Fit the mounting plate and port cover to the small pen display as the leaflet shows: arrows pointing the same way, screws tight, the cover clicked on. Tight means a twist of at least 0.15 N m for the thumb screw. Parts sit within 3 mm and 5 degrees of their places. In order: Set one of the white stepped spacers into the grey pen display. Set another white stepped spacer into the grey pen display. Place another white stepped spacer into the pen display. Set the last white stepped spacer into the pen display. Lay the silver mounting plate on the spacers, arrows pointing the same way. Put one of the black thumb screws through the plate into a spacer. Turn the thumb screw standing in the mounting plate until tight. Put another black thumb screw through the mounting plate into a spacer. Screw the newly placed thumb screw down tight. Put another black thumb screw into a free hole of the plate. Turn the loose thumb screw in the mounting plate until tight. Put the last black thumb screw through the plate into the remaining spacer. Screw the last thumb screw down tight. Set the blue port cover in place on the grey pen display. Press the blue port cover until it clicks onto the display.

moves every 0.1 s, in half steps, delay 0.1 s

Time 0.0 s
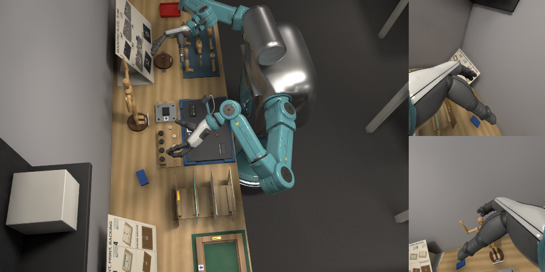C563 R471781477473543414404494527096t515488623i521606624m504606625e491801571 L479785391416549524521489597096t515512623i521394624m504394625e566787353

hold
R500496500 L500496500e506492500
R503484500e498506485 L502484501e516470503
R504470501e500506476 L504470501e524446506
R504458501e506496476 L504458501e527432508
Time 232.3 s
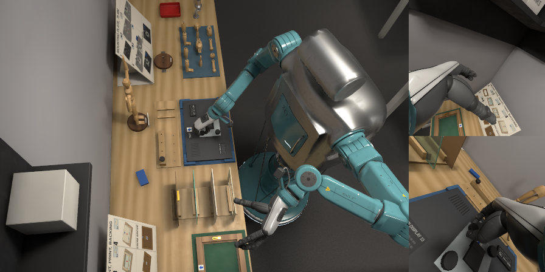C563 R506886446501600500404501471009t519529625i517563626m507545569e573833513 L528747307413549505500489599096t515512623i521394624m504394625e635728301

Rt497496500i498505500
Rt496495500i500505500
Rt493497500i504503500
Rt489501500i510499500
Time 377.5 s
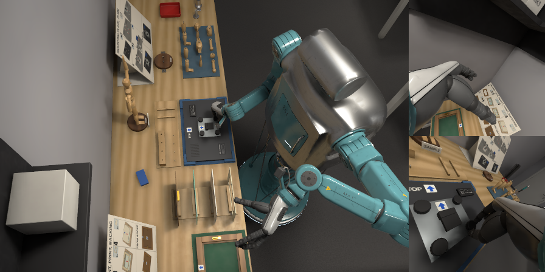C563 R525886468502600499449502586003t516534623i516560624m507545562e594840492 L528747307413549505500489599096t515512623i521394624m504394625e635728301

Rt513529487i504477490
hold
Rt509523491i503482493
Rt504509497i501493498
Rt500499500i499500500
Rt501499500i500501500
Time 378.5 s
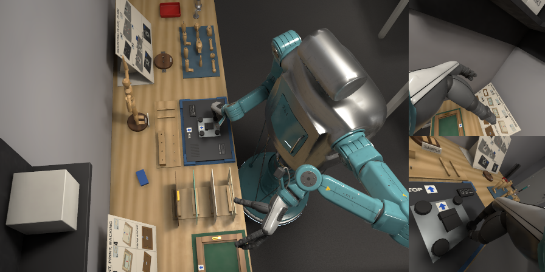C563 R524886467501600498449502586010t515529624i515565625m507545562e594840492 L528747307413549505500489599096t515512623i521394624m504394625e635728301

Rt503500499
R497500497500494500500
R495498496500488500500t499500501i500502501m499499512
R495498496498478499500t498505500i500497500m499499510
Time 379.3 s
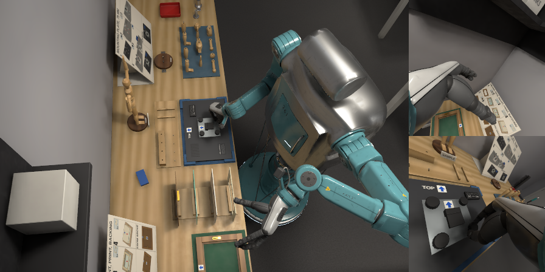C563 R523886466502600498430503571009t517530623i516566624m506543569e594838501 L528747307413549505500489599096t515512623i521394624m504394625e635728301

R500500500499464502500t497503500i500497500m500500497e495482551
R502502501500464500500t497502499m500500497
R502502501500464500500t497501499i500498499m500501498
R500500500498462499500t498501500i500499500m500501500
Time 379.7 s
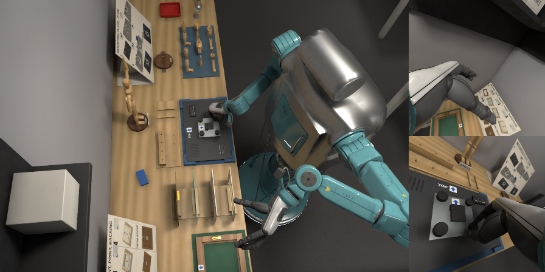C563 R523886466502600499414502550010t516530624i515566625m506543565e593834510 L528747307413549505500489599096t515512623i521394624m504394625e635728301

R500500500498462499500t499500500i501500500m500500502
R500500500500464500500m500500503
R500500500500466500500t500501500i500499500m500500503
R500500500500472500500m500500503
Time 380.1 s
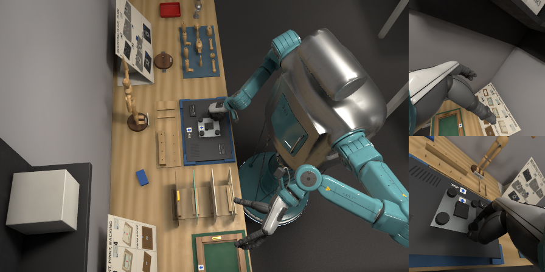C563 R523886466503600500403503526012t515529624i516567625m506544567e590829519 L528747307413549505500489599096t515512623i521394624m504394625e635728301

R500500500499482502500m500500503
R500500500497490500500
Rm500500502
R499500502500500500500m500500502
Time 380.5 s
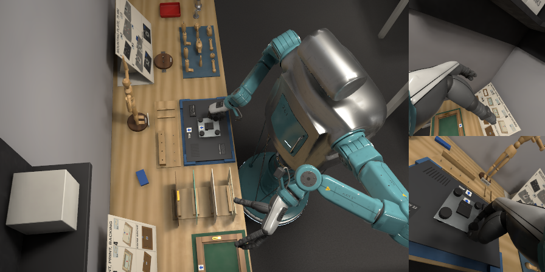C563 R523886466503600499401503514011t515529624i515567625m506544570e589827523 L528747307413549505500489599096t515512623i521394624m504394625e635728301

Ri500499500
hold
Rt500507498i501492498
Rt502520494i503480494m500500498
Rt503532487i505469487m500500497
Rt504535484i506466484m500500497
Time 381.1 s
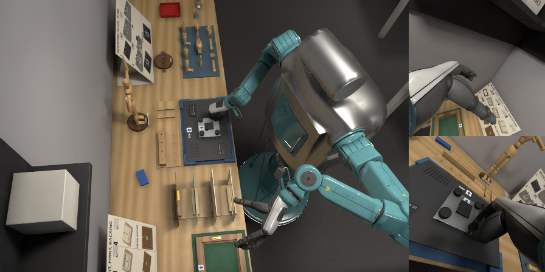C563 R523886466502600499401502514008t516531624i516564625m506544570e589827523 L528747307413549505500489599096t515512623i521394624m504394625e635728301

R498500499500506500500t504536483m500500497
R500500500500522500500m500500497e504516477
R500498500500534500500m500500497
R499500502500542500500m500500497
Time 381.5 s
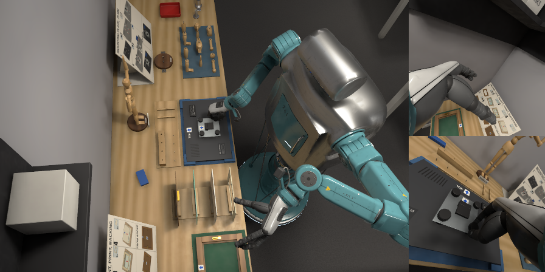C563 R523886466502600499404503527007t513532624i515564625m507544566e590830519 L528747307413549505500489599096t515512623i521394624m504394625e635728301

R499500502501544498500
R499500502501542498500t509536483m500501498
R500500503500534500500
R502500501502524501500
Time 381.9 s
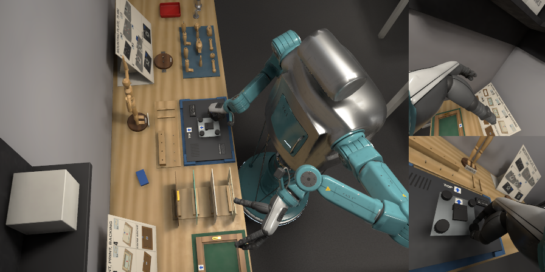C563 R523886466502600498415503553007t508532623i516563625m507545564e593835508 L527747307413549505500489599096t515512623i521394624m504394625e635728301

R502500501503514500500t515536483m500501499
R502498501501510498500
R500498503500510500500
R500500503500512500500t517536483
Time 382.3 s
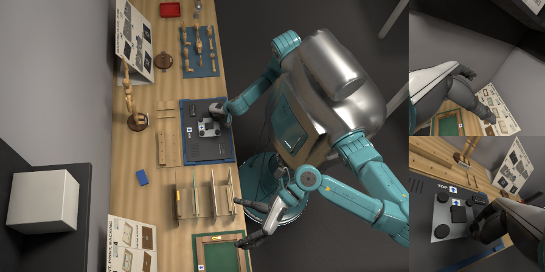C563 R523886466502600498420503560007t506532623i516563625m507546563e594837505 L527747307413549505500489599096t515512623i521394624m504394625e635728301

R500500503501512498500
R500500503501510498500t519537482
R502500501500508500500
R503498503500510500500
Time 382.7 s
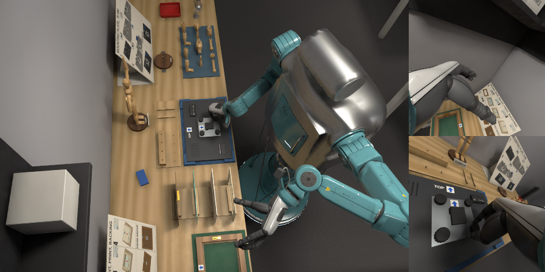C563 R523886466502600498424503565007t507532623i517563625m507546563e594838502 L527747307413549505500489599096t515512623i521394624m504394625e635728301

R503500503501510498500
R500500500500498500500t520537482i505469485
hold
hold
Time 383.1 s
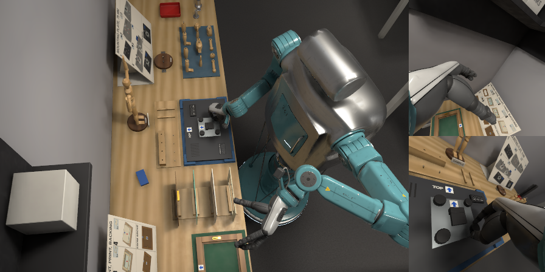C563 R523886466501600498424502565008t509532624i516563625m507546563e594838502 L528747307413549505500489599096t515512623i521394624m504394625e635728301

Rt519538481
hold
Rt514528489i503478491
R502500501500500500500t495505498i501494498
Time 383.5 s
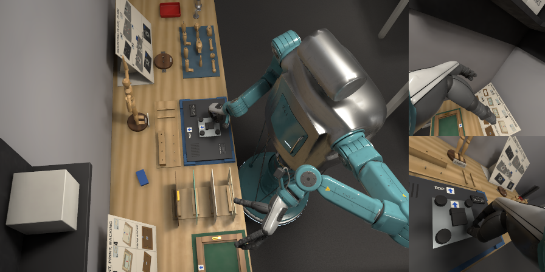C563 R521886466501600498424502565000t527556614i516557623m507545563e594838502 L527747307413549505500489599096t515512623i521394624m504394625e635728301

R510498495t488474510i500506502
R510496495t488474509i500507501
R510498498t488476507i500506501
R510492501t488479505i500505500
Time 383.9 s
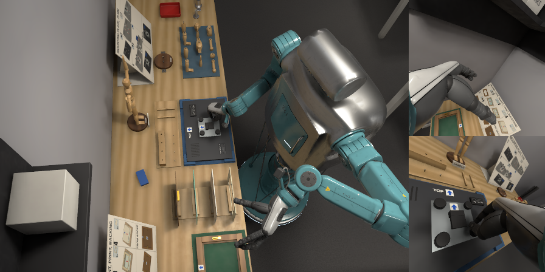C563 R521885465500600497424502565000t523544620i516564624m507546563e593838502 L527747307413549505500489599096t515512623i521394624m504394625e635728301

R507482501t487474504i500507500m500499502
R488464495500494500500t489473501i499513501m500498506
R465450485499488502500t498480500i499515501m500498507
R437454474497478500500t503491500i499510500m500499507
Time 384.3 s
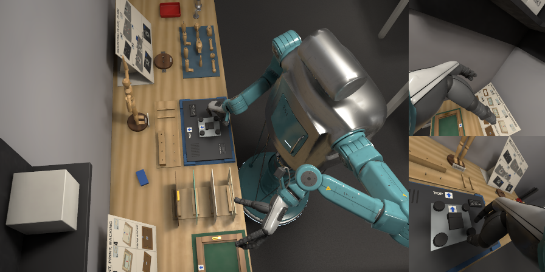C563 R519878464501600497421502562032t510513624i516577626m507543568e591838502 L528747307413549505500489599096t515512623i521394624m504394625e635728301

R416466466497470500500t505500501i500503500m500500506e420502497
R404476464496466502500e412498497
R404480464495464503500e416494495
R404484464495464503500e422490492
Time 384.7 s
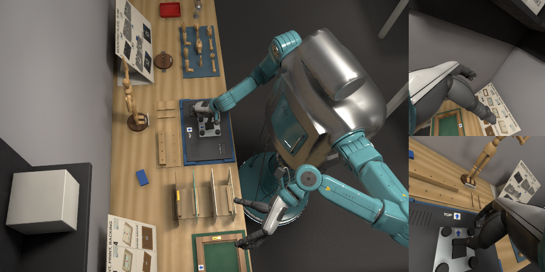C563 R501872457501600495409503542034t515513625i516580625m507543574e574838501 L528747307413549505500489599096t515512623i521394624m504394625e635728301

R403486462495464503500e423484491
R401490461495464503500e424482489
R403496462495464503500e424478486
R403500462495464503500
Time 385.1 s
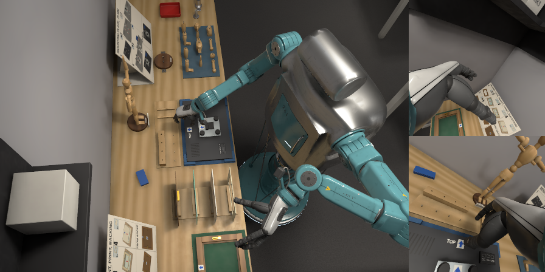C563 R480870449501600492402503517034t515513625i516580625m507543574e557834498 L528747307413549505500489599096t515512623i521394624m504394625e635728301

R403500462495464503500
R403504462495464503500
R410506466495468503500
R430506473495476503500
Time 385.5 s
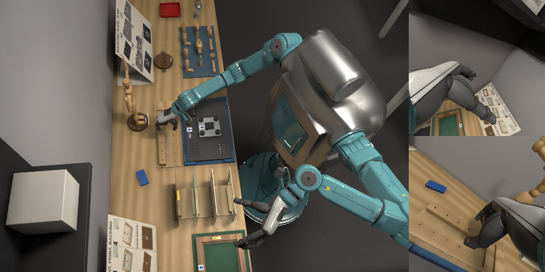C563 R460871442502599490400502492034t515513625i516580625m507543574e542828492 L528747307413549505500489599096t515512623i521394624m504394625e635728301

R456504483497484503500
R481504491499490502500
R495502496499496502500
hold
